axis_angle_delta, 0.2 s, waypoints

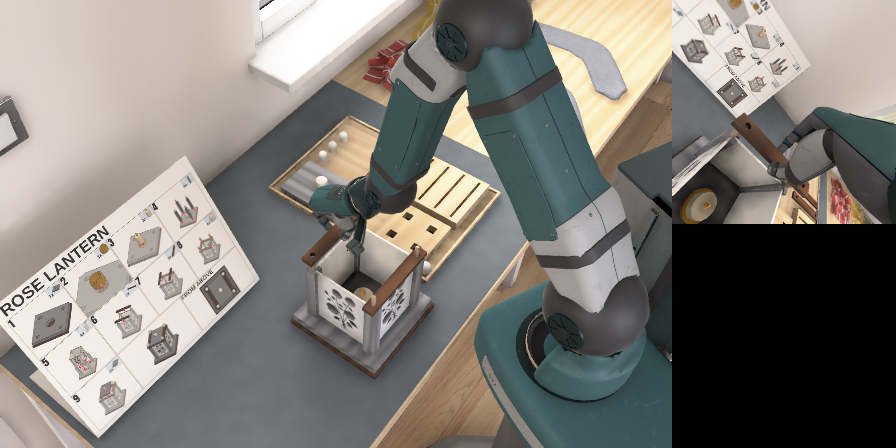R 168 -441 216, -14 -9 -99, 43 -90 3, 9, tips 15 30 124, 15 64 126, 7 43 68. Base. Camera 525 269 1197, -29 -57 -77, -89 46 -1

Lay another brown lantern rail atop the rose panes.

position: 0.0 0.0 -0.6; rotation: 0.64 0.68 0.35 0.2; gripper: 0.0; thumb: 0.0 0.3 -0.1; index: 0.0 -0.3 -0.1; middle: 0.0 0.0 0.0
